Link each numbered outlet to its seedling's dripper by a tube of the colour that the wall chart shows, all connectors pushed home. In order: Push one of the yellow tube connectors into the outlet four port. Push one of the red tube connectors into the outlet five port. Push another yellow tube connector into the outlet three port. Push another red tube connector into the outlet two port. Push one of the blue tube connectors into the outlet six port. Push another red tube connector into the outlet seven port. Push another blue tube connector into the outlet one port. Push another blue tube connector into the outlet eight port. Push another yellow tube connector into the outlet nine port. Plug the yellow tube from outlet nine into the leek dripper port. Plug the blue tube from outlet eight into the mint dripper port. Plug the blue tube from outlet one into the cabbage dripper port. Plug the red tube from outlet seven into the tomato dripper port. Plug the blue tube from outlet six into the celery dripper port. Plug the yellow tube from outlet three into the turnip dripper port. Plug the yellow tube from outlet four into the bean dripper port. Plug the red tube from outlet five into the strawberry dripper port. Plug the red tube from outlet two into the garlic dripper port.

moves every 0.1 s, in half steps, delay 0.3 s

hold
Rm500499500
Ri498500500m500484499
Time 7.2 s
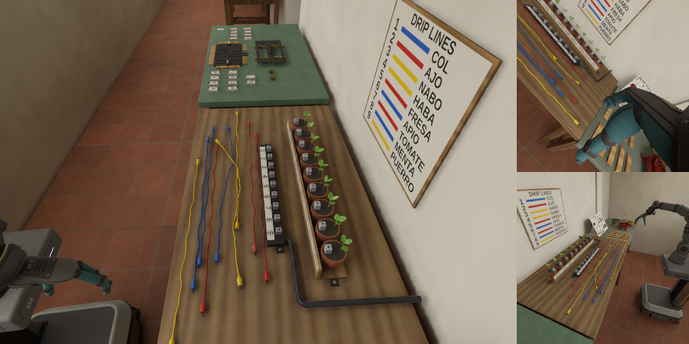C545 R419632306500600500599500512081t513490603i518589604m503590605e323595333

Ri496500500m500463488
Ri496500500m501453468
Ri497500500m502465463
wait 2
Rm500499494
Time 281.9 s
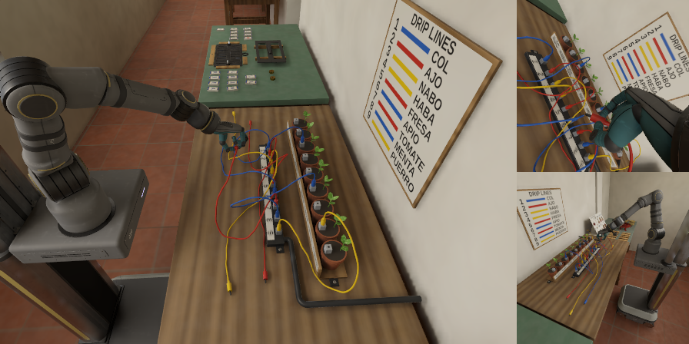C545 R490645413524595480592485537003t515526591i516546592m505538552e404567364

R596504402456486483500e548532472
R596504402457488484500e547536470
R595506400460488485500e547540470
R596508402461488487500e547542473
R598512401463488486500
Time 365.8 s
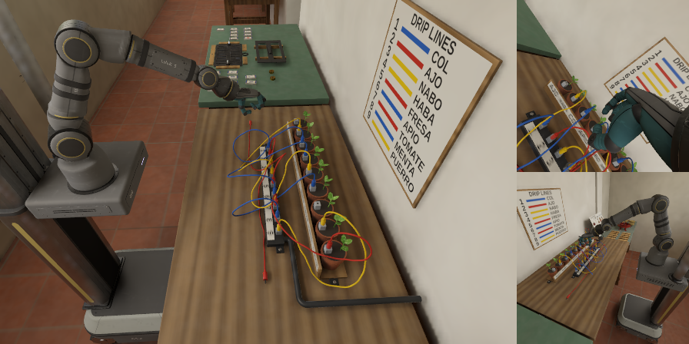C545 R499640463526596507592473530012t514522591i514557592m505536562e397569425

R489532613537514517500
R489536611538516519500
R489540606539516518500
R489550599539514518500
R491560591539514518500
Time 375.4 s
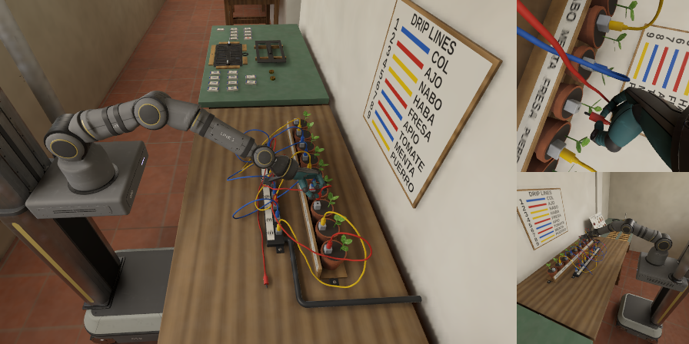C545 R548669390552555435579500562002t515527590i515547591m505538553e433609416

Ri501494497
hold
hold
hold
R500504500504500491500
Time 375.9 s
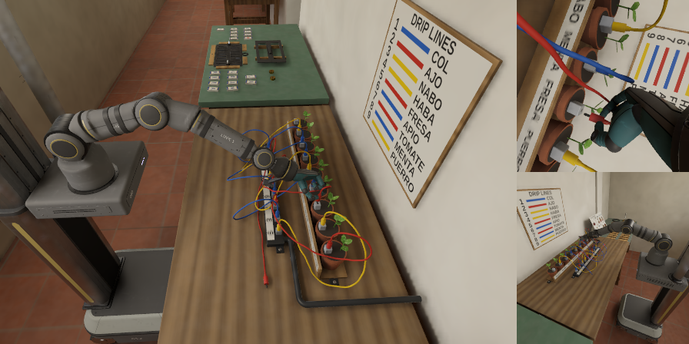C545 R548669390552555435578500562003t514527591i515547592m505538553e433609416

R503508501507500484500
R503512501505500485500
R503512501
R500512500
R499512498
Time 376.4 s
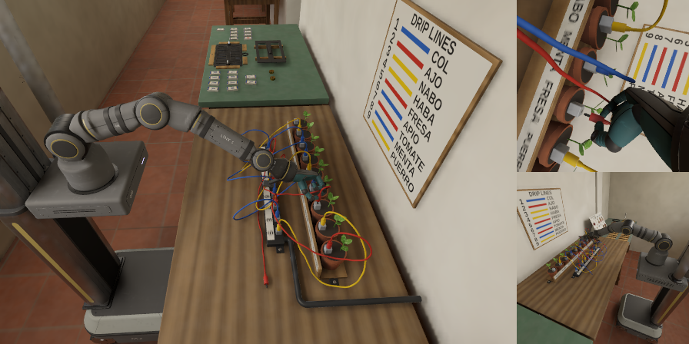C545 R548670391555554436578494562003t514527591i515547592m505538553e434611418

R499510498
Rt502508496i501493496
Rt503509496i502492496
R499504498500500500500t503510495i502491495
Rt503511495i502490494
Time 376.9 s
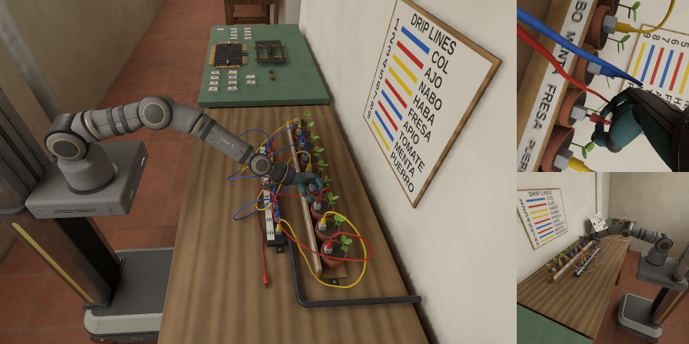C545 R548672391556553436578492562003t513527591i515547592m505538553e434613420

Rt502512494i501489493
Ri501488493
R500506496502500499500t503518490i502484489
R499510494505500497500t504520488i503482487
R499512494508500495500
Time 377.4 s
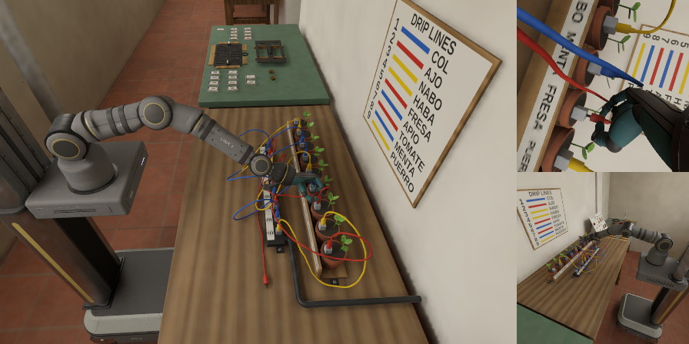C545 R548672391556553436578492562002t513528590i517547592m505538553e434613420

R497516495
R498516497505496497500
R498518497503490498500
R500520496503482501500
R501520497503478501500
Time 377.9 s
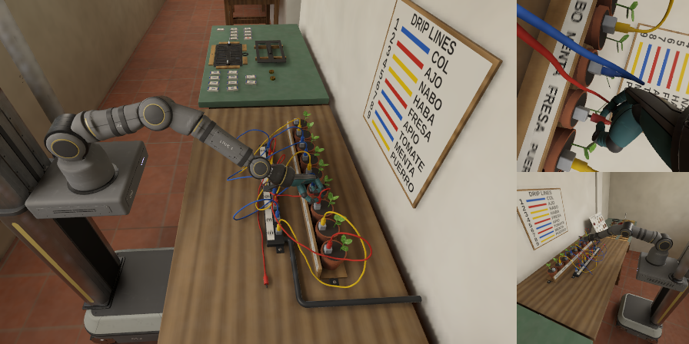C545 R548673390558553439577487562002t512528590i515547591m505538553e434613419

R501520497501476502500
R501518497501476502500
R499512498500480500500
hold
hold
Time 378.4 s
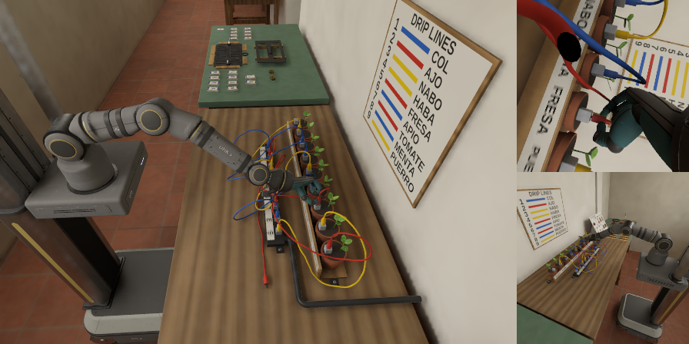C545 R548674391566554447569485571001t511529590i515547591m505538553e434613411

R501512497499498503500
hold
hold
hold
R501506497t504515492i503485491
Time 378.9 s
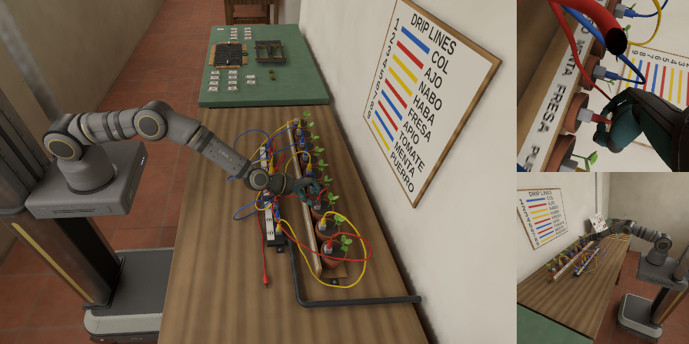C545 R548674391570553452563485576001t511529590i515547591m505538553e434613409

R501502497498500501500t501505498i501494498
R501500497t500499500i500501500
R497500499498500501500t500499500
R486490509t500498500i500502500
R470472519t500498500i500502500
R454440529499504503500t500495500i499506500m500500501
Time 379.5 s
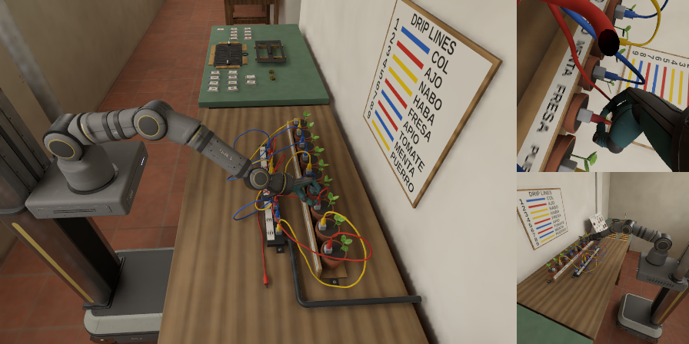C545 R548674391570554452563486576003t511527590i515548592m505538553e434612409

R447414529500510504500t502496500i499507500m500499505
R451392516501518506500m500500505
R457382496500524507500m500500505
R457390466501530509500t502500501m500500505
R451406436500534512500
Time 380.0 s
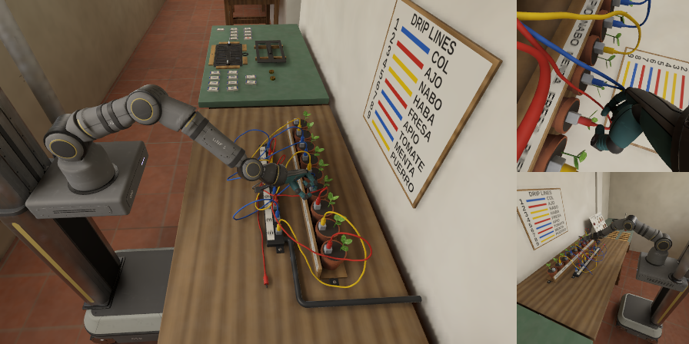C545 R541665395567554450566487574011t512522590i514555592m505537556e428596415

R445436409500538512500t501500500m500500503
R441464395500538512500
R441494388502540511500m500500501
R440514386503540512500
R443534390501540513500
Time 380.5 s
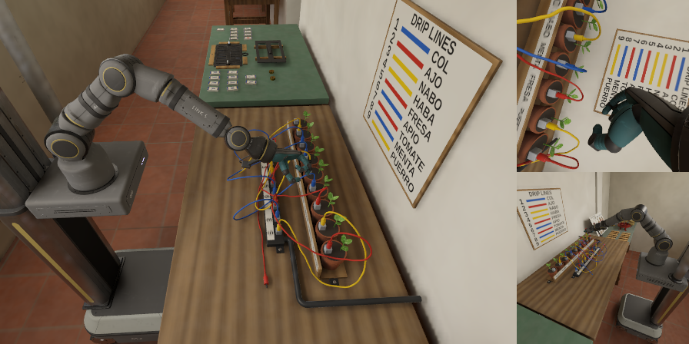C545 R530645384551558437581492558012t514522591i514557592m505537562e418583416

R445550393501540513500
R450568402500540512500
R454582408500538512500
R459594420499536510500
R462602425499532510500
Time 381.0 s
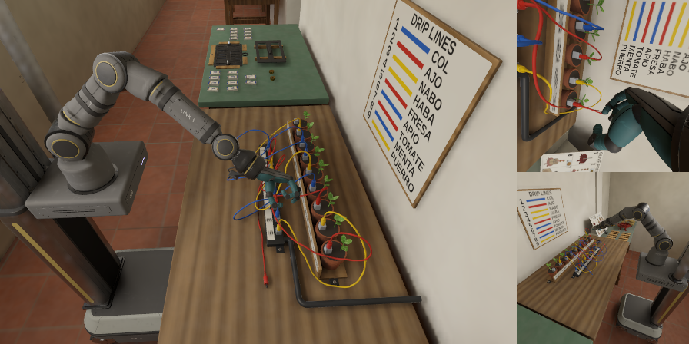C545 R517651361526563427595499532012t514522590i514557592m505537562e420584417

R468604430500528507500
R474600436501522506500
R481584448
R487566461
R495540477
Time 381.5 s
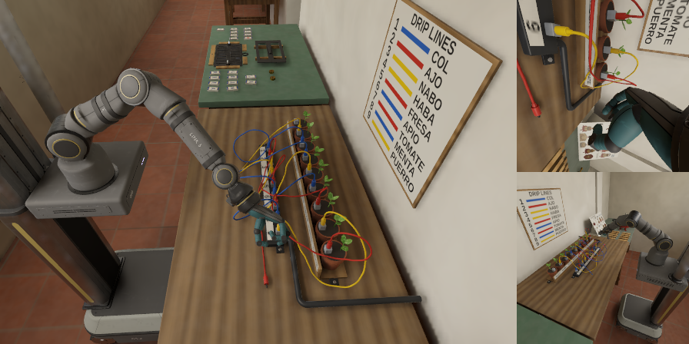C545 R509671344503564423599506509012t514522590i514557592m505537562e429599418

R498518489
hold
hold
hold
hold
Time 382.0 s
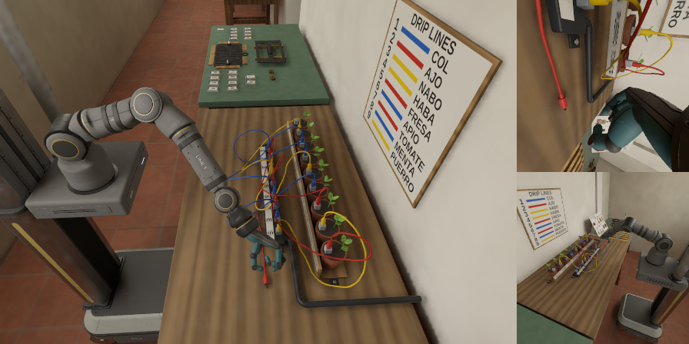C545 R507682338499565424600507505012t514522590i514557592m505537562e432606415

R499516503
R497534507500498500500
R495558510498494501500
R493570511500492500500
R495574510
R497570507500496500500
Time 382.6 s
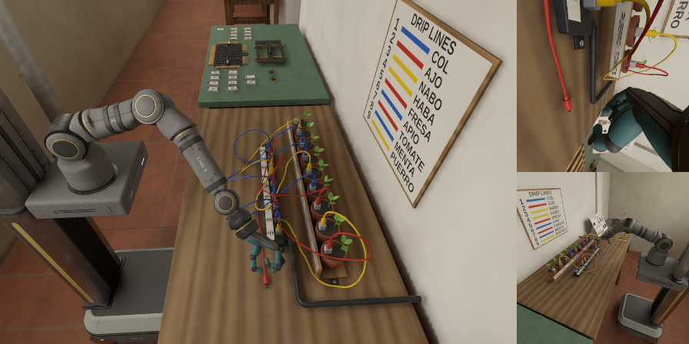C545 R506686339500564423600507506012t514522590i514557592m505537562e433609416

R499556503
R500540500
R500524500
hold
R498504501
